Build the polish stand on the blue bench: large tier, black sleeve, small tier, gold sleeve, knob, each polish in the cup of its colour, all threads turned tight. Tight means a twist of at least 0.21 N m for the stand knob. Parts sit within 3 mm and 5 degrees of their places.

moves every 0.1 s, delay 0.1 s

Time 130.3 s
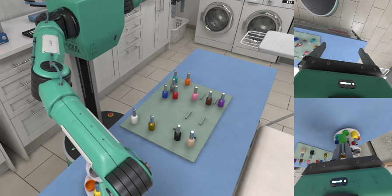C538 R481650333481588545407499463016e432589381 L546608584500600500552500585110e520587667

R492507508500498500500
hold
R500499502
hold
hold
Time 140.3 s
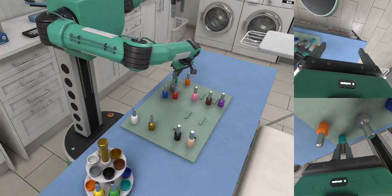C538 R540670515476591535416499445016e491594431 L546608585500600500552500585110e521587667

R498464500500499500500
R497454499501497501500
R496446493501495501500
R494449484501494500500
R490460469500494500500
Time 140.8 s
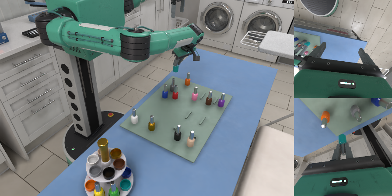C538 R540648513474590534419499441016e490584429 L546608585500600500552500585110e521587667

R486476456500493501500
R484489447501494501500
R484499445501494501500
R484504445500495501500
R484505445500495501500
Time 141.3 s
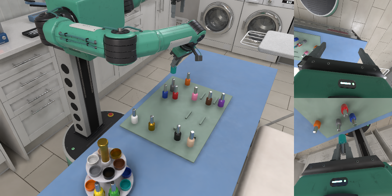C538 R533640489470590532426500433016e479579414 L546608584500600500552500585110e521587667

R483504446500495500500
R484504445500495500500e473501474
R484504444500494501500e474500477
R484504445500494501500
R484505444500495501500
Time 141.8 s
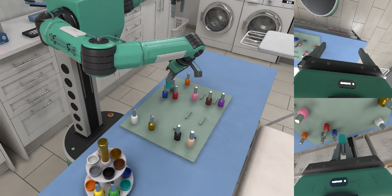C538 R525643460466589530433499426016e464580399 L546608585500600500552500585110e520587667

R483505445500495500500
R483504445500495500500
R484504446500495501500
R484504444500495501500
R484504445500495500500
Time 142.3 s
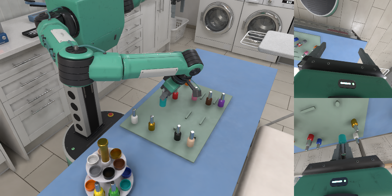C538 R517646431463589527440499420016e450582389 L546608585500600500552500585110e520587667

R484504444500495500500
R484504445500495501500e485500493
R484504446500495501500e486500494
R485504445500495500500e488501495
R484505445500495500500
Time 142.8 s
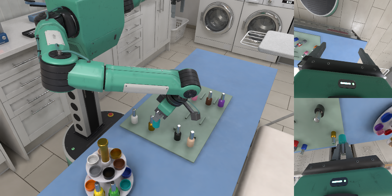C538 R509648402460588525447500415016e440583384 L546608585500600500552500585110e520586667

R484504446499495500500
R484504445499495500500
R484504445500494501500
R484505446500494501500
R484505447500495500500
